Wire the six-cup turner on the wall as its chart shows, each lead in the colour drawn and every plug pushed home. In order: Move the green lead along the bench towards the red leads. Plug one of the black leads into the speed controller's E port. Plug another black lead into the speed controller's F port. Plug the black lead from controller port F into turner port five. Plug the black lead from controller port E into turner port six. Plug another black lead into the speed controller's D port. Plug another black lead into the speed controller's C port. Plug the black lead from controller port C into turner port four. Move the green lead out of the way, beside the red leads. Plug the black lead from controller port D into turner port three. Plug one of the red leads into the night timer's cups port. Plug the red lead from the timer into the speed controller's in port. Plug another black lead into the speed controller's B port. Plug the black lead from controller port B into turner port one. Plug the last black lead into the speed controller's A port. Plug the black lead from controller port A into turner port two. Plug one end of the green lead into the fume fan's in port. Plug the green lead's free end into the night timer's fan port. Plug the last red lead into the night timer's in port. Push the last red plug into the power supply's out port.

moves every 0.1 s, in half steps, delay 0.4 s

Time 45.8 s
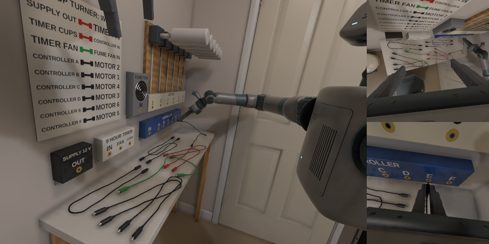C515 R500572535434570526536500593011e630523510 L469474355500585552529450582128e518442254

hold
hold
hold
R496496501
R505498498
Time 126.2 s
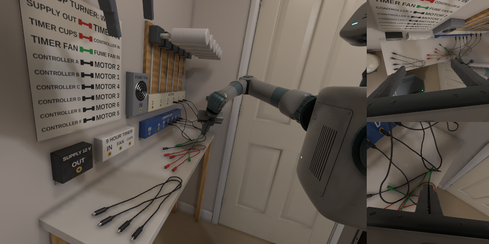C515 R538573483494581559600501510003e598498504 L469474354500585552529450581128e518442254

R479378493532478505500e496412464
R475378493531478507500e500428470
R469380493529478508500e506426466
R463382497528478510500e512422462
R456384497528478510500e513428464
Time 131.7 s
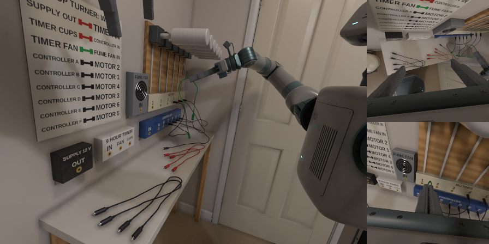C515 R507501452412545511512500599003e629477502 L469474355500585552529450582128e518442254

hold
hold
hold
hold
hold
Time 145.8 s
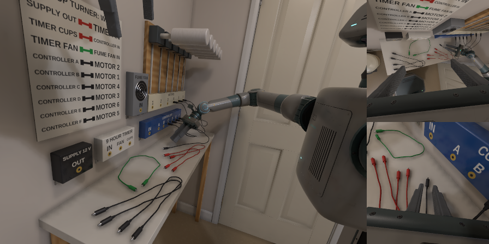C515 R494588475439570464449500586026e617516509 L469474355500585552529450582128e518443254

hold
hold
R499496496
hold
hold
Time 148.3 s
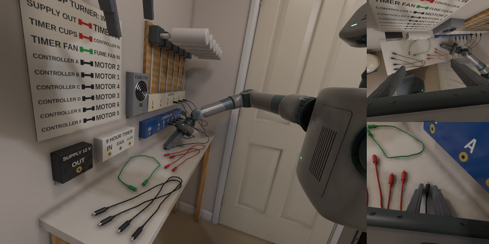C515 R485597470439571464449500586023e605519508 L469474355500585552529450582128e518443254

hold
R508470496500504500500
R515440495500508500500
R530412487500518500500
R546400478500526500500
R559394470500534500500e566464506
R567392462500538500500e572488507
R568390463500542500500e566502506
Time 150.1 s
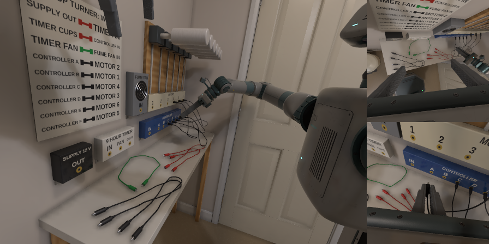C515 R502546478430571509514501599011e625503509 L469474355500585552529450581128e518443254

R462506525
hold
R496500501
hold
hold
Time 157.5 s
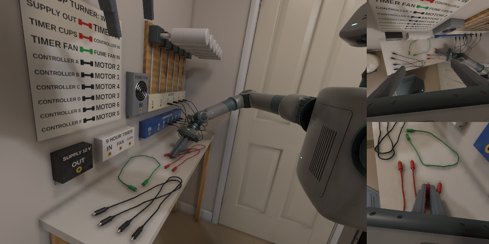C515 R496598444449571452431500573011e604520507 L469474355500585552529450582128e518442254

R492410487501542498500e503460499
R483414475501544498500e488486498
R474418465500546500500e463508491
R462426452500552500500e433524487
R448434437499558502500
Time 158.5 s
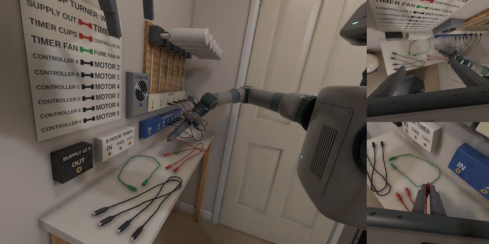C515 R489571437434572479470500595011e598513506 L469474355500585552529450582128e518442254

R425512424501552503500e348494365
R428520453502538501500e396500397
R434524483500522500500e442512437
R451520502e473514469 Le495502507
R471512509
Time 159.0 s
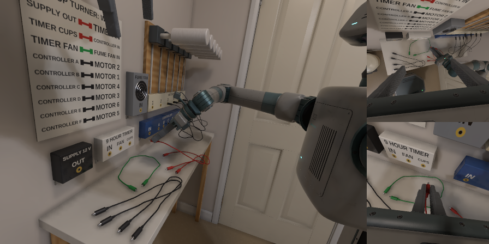C515 R473567417431571512517500599011e557513484 L469474354500585552529450582128e518442254

R490502505499500502500
hold
hold
hold
hold
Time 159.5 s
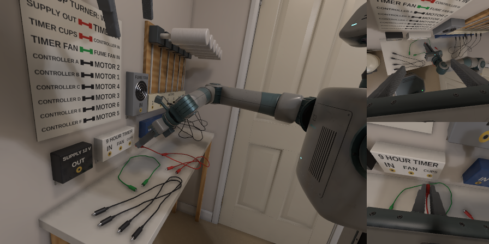C515 R460572412434571524534499594011e544514470 L469474354500585552529450581128e519442254

hold
R504498501
R505500504
hold
hold
hold
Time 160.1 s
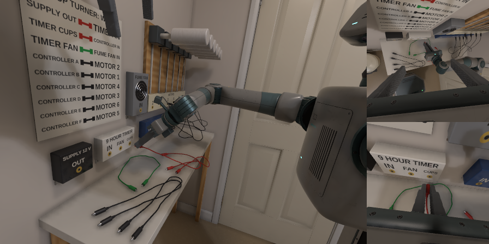C515 R460572412434571524534500594011e544514470 L469474354500585552529450581128e518442254

hold
R492496504
R483494507
R478494509
R478496509
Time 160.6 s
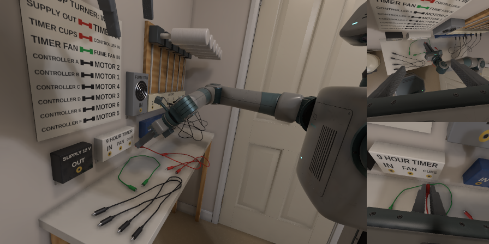C515 R460572412434571524534500594011e544515471 L469474354500585552529450581128e518442254

R478498509
R476498508
R473498511
R470498513
R473498511
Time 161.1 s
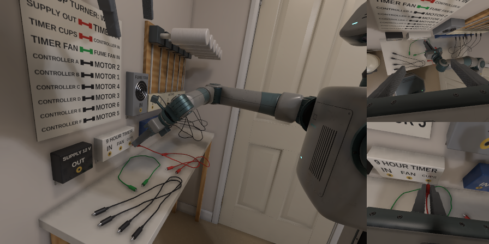C515 R456572414434571524534500594011e544515470 L469474354500585552529450581128e518442254

R480498510501502504500
R494498504
R504498501e500498500
R506498500
hold
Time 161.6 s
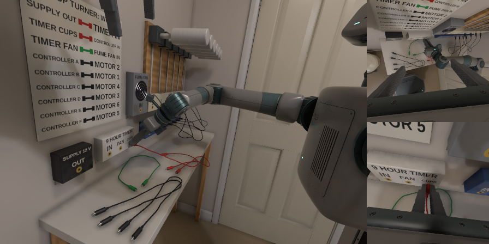C515 R453572415435573524534499594011e543515469 L470474354500585552529450581128e518442254

hold
hold
hold
hold
hold
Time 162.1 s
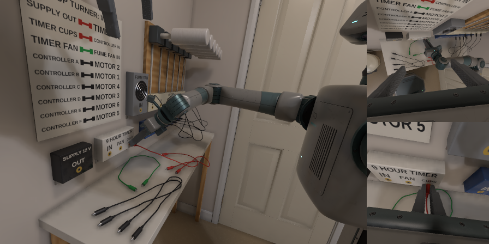C515 R453572415434571524535500594011e543514470 L469474354500585552529450581128e518441254

R502498501500500500512
hold
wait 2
R505494498
R529476491500496500500
R560454481500490500500
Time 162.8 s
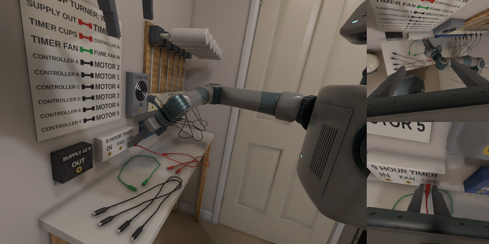C515 R453572415434571524535500594023e543514470 L469474354500585552529450581128e518441254

R596442475500474500500
R621446477500458500500e573468575
R629468512500446500500e618482610
R625492553500440500503e664500635
R613508593500438500500e703514640
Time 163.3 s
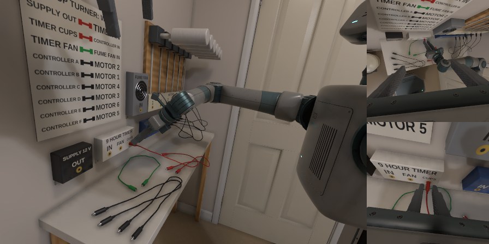C515 R459568413433571522531500595023e544513471 L469474354500585552529450581128e518441254

R600514612498440499500e723512626
R584520615498444499500e714506597
R571524610498448499500e690500568
R552532599498452499500
R534544589498456499500
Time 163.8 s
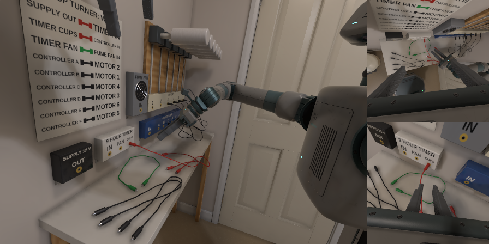C515 R483563420429571496493499600026e569510493 L469474354500585552529450581128e518442254

R520552581500458500500
R513564577499460502500
R508572573501462503500
R504578559499468502500
R503574539502478501500
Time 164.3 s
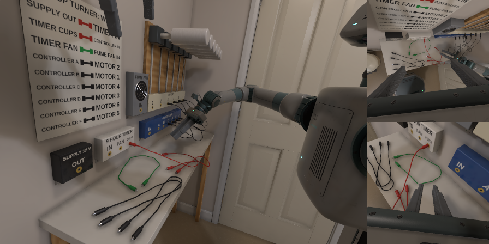C515 R495572443437571468455501589026e610512508 L470474354500585552529450581128e518442254

R501558520502488501500
R502532507502494501500
hold
hold
hold
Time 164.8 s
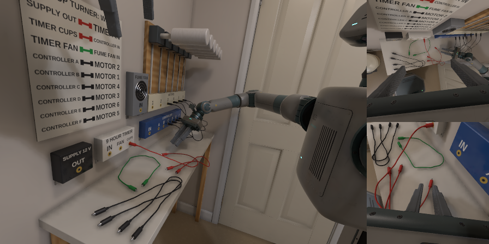C515 R496587455445571456438500578026e613519509 L469474355500585552529450582128e518442254

hold
R501498498
hold
hold
R499498496
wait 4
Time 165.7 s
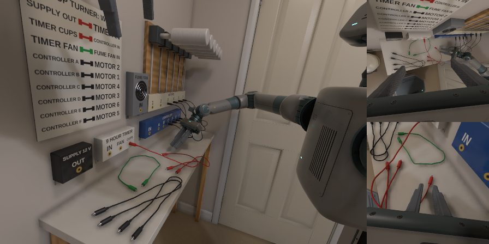C515 R496589456445571455437500578026e612520509 L469474355500585552529450582128e518442254

R479504486500510500500e472490496
R457512476500522500500
R442522467500528500500
R443530469500526500500
R461534478499518502500
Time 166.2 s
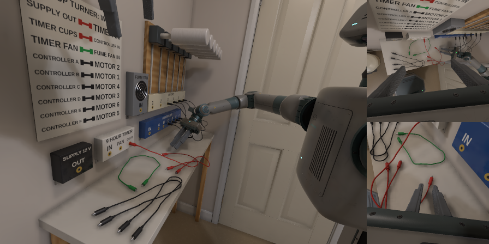C515 R496589455445571456437500578026e612520509 L469474355500585552529450582128e518442254

R481534487
R495524496
hold
hold
hold
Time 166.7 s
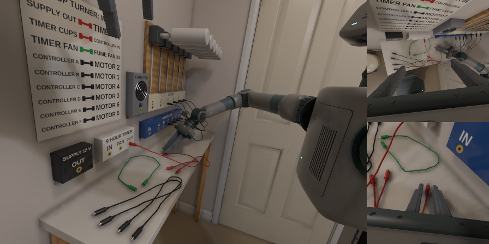C515 R485595450439571465450500587026e601519507 L469474354500585552529450582128e518442254

R503498497500502500474
hold
R503498499
hold
R501498498
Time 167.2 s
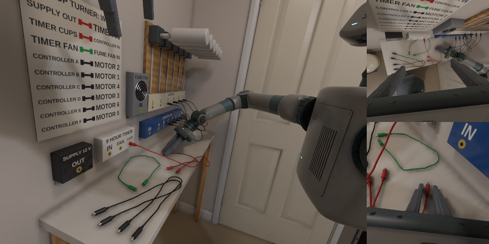C515 R485597450438570465451500587025e600521506 L469474355500585552529450581128e518442254

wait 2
R505474498502504501500
R510450495500512500500
R522430491501526498500
R529426489501540498500e526502505 Le494502504
R529420489500552500500
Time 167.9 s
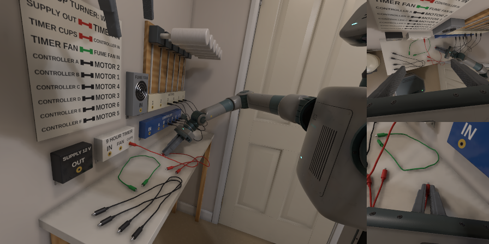C515 R485597450438570466452500588011e600521506 L469474355500585552529450582128e518442254

R524416494500558500500
R510410495499562502500
R497408497501564503500
R478422496501564503500e402476471
R462440495502562501500e377474458
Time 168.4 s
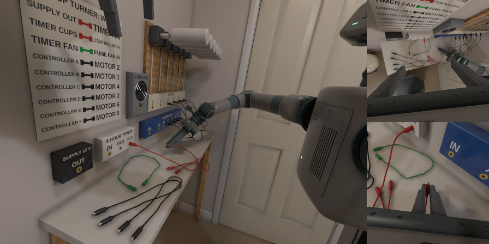C515 R490582448432571484478500598011e605520508 L470474355500585552529450582128e518442254

R446472498500554500500e378484454
R434502502500542500500e391500455
R433520510500526500500
R440524513
R460518511
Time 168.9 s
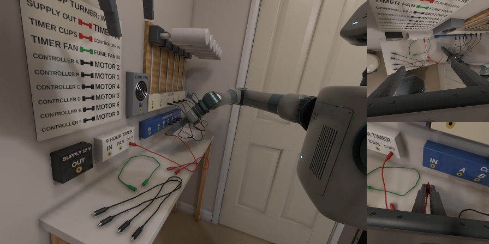C515 R485568448431571515522500598011e587516502 L469474354500585552529450582128e518442254

hold
R495502502
hold
hold
hold
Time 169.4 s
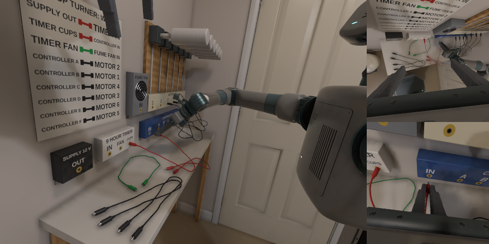C515 R474571450433571523533500594011e576518497 L469474354500585552529450581128e518442254

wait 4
R494498504500502500500
R485496507
R478496509
R476496506
R476498508
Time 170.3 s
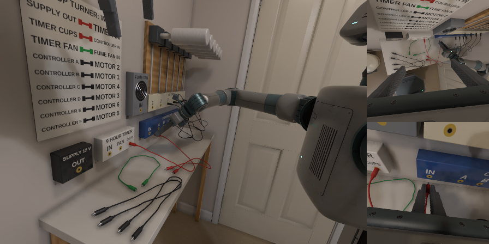C515 R474572450433571523533500594011e576518497 L469474354500585552529450581128e518442254

R474498508
R471498509
R471496511
R473498511e486494493
R480498510e491496495
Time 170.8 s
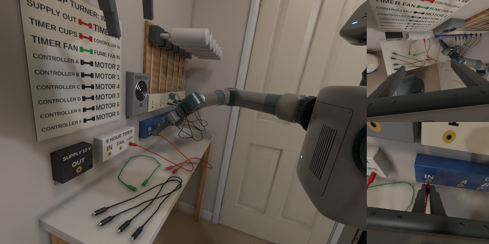C515 R470572452434571524534500594011e574518496 L469474354500585552529450581128e518442254

R495496502
R506496500
R507496498
R507496498
hold
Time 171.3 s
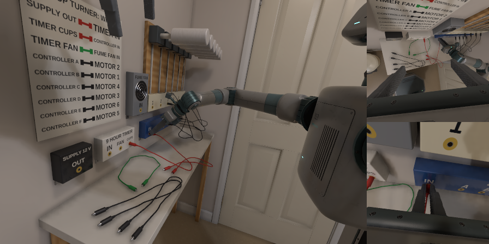C515 R467572453435572523534500594011e572517495 L470474354500585552529450581128e518442254

hold
hold
hold
R504496499
R503498499500500500512
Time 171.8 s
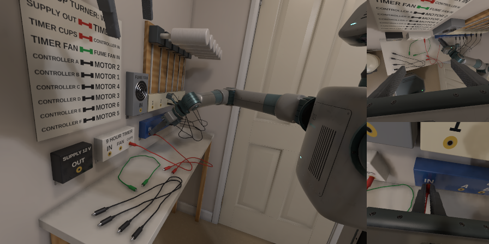C515 R467572453434571524534500594011e573518496 L469474354500585552529450582128e518442254

hold
hold
R502498501
R505494498
R529476489
R557452476501502498500
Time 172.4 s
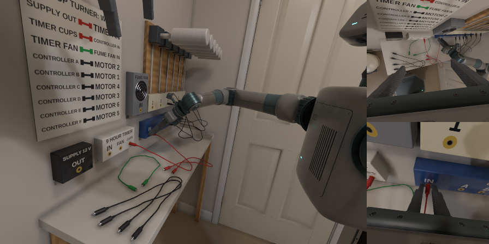C515 R467572453433571524534500594023e573518496 L469474354500585552529450581128e518442254

R585444452498504493500e506464502
R598448427496506488500e488456492
R600470398495506485500e459464473
R597492377495508483490e434474459
R593506363495508483500e411482441
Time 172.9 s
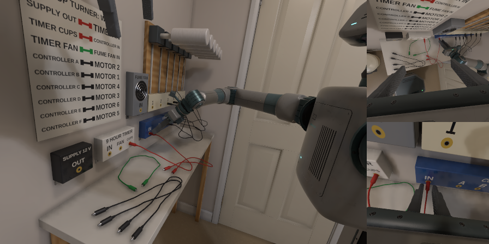C515 R472567451434571524534500594023e575516496 L469474355500585552529450581128e518442254

R593510359493508483500e401482426
R593512357493508483500e394486416
R593520359493508483500e393466400
R586544371493508483500e400478399
R573572390492508482500e416480402
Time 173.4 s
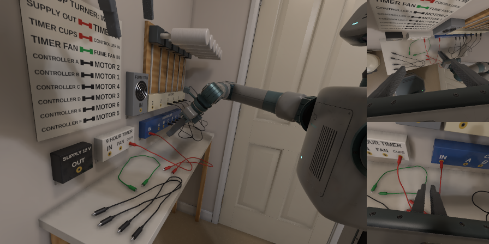C515 R494564425443579524539500592013e562509488 L469474354500585552529450582128e518442254

R552598425493506483500e439518432
R529608459495506485500e463548461
R516602485495504490500e483568488
R508584494e494562500
R506552500
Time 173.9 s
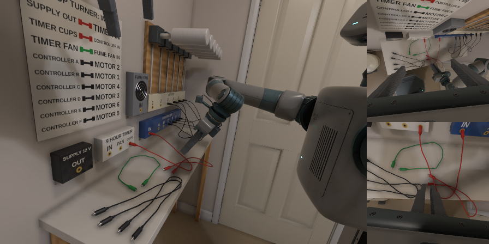C515 R509572401453585523544500590013e546505472 L469474354500585552529450581128e518442254

R504526499
hold
hold
hold
hold
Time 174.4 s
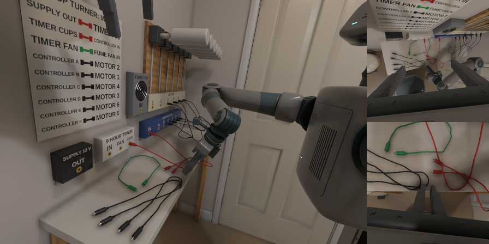C515 R512590398458588522546500589013e540515466 L469474354500585552529450581128e518442254

hold
hold
R501498503
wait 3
R481506512
R462514523
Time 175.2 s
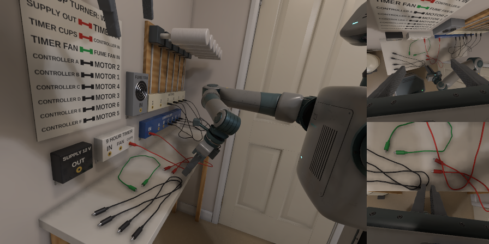C515 R512591398458588522546500589013e540516466 L469474354500585552529450581128e518442254

R454526528
R459534526
R473536516e509522512
R487532508e504520506
R497522501e501512503
hold
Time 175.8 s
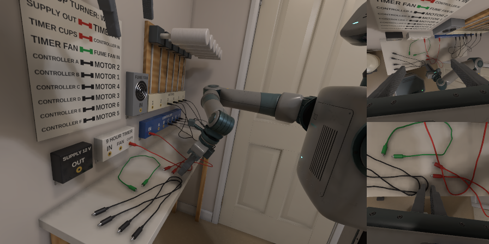C515 R507593401459588522546500589013e542517469 L469474354500585552529450581128e518442254

hold
hold
hold
R502504501500500500487
hold
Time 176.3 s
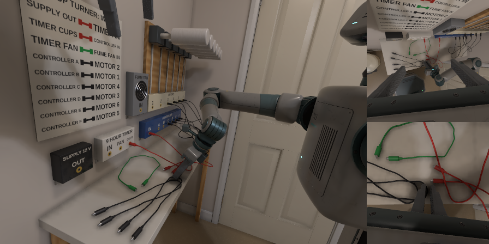C515 R503598403458588522546500589013e543520470 L469474354500585552529450581128e518442254

hold
hold
hold
hold
Re504518506
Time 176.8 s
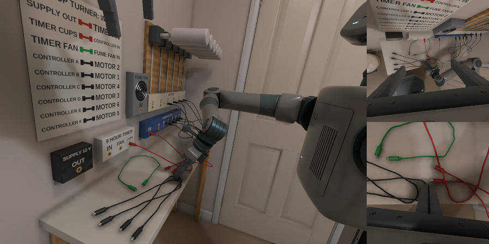C515 R503598403458588522546500589002e543520470 L469474354500585552529450581128e518442254

Re511550510
Re517578512
Re521594512
Re523600506
Re523600500
Re525600496
Re526598492
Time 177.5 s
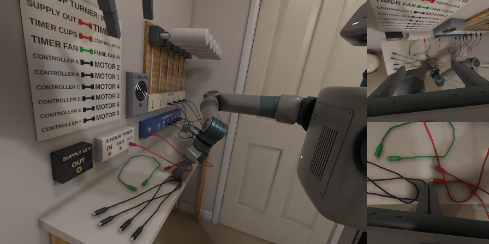C515 R503598403458588522546500589002e544526471 L469474354500585552529450581128e518442254

Re526596488
Re526594482
Re526592480
Re521570482
hold
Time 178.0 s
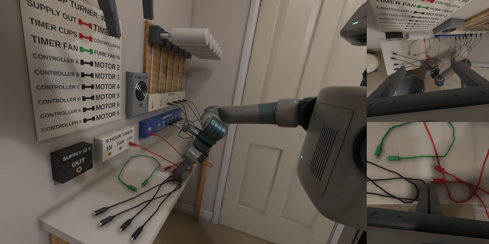C515 R503598403458588522546500589002e549546471 L469474354500585552529450581128e518442254

hold
hold
R502482501e492478506
R499460497500498500500e479444512
R493426491501492503500e462394516
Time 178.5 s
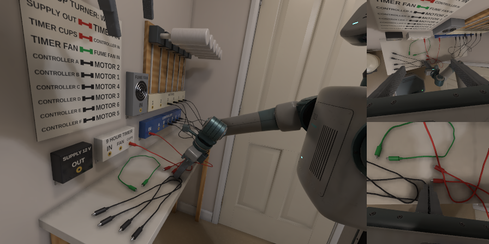C515 R503598403458588522546500589002e553561467 L469474354500585552529450581128e518442254

R486404480502486505500e452354515
R476390466504476508500e453328513
R469386457503468510500e463316504
R462386451502464511500e474318501
R461386448502462513500e489346496
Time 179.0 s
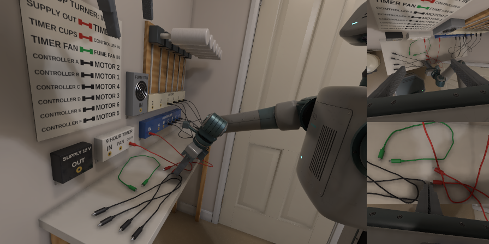C515 R502594403457588521545500589002e550554468 L469474354500585552529450581128e518442254

R460386445501462515500
R460386445501462515500
R459386443501466515500
R459386443500470517500
R458388440500476517500e492438476
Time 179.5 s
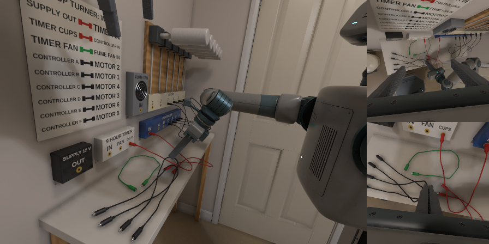C515 R495568393446583512522500598002e542513468 L469474354500585552529450581128e518442254

R457388442500480517500
R458388440500482517500
R459390441498484516500
R461394442498484516500
R462400446498486516500
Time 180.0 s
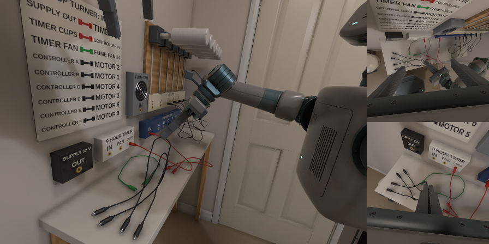C515 R485545381436577500500500600002e540499463 L469474354500585552529450581128e518442254

R468410453497486514500
R472420458497488514500
R478436467497490509500
R483450475499492508500
R490466486498496506500
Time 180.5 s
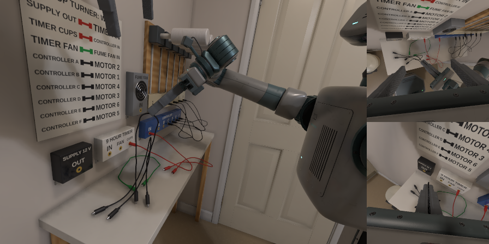C515 R477525369429570492489500599002e538491457 L469474354500585552529450581128e518442254

hold
hold
R504498501
hold
hold
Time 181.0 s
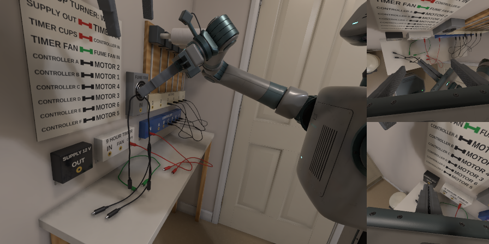C515 R472512362425565487482500598002e537486453 L469474354500585552529450581128e518442254

hold
hold
hold
hold
hold
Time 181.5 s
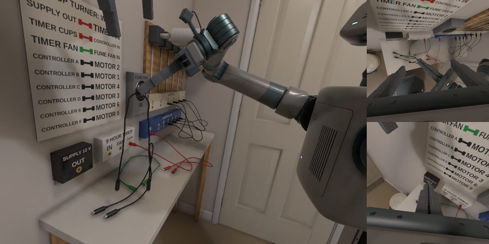C515 R472511362425564486482500598002e537486453 L469474354500585552529450581128e518442254

hold
hold
hold
hold
hold
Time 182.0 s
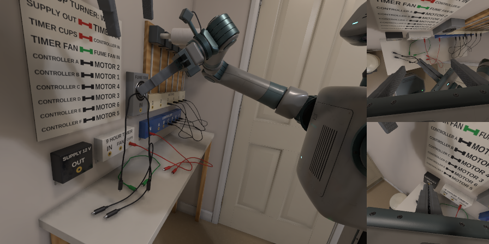C515 R472511362425564486482500598002e537486453 L469474354500585552529450581128e518442254

hold
hold
hold
hold
hold
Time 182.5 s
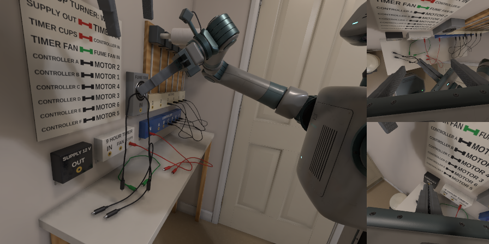C515 R472511362425564486482500598002e537486453 L469474354500585552529450581128e518442254

hold
hold
hold
hold
hold
